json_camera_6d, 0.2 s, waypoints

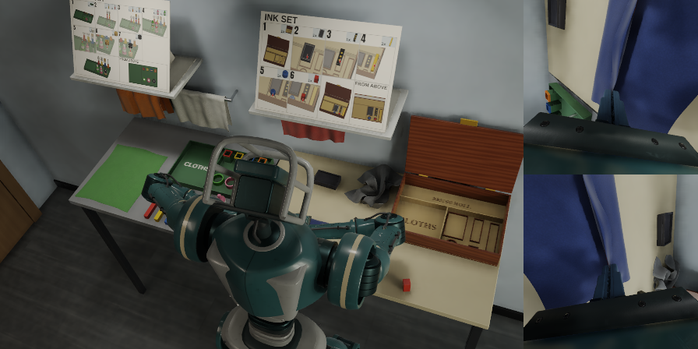R 158 189 1788, 36 4 93, 22 -98 -4, 2. L 21 157 1842, 36 4 93, -21 98 4, 2. Base. Camera 1512, -15 -65 -75
{"right": {"position": [0.158, 0.189, 1.788], "rotation": [-0.907, -0.218, 0.360, 0.217, -0.975, -0.044], "gripper": 0.002}, "left": {"position": [0.021, 0.157, 1.842], "rotation": [0.907, 0.212, -0.364, -0.210, 0.977, 0.045], "gripper": 0.002}, "base": [0.000, 0.000, 0.000]}

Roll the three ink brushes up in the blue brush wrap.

{"right": {"position": [0.157, 0.193, 1.786], "rotation": [-0.907, -0.218, 0.359, 0.217, -0.975, -0.046], "gripper": 0.003}, "left": {"position": [0.019, 0.161, 1.841], "rotation": [0.907, 0.212, -0.364, -0.211, 0.977, 0.043], "gripper": 0.004}, "base": [0.000, 0.000, 0.001]}
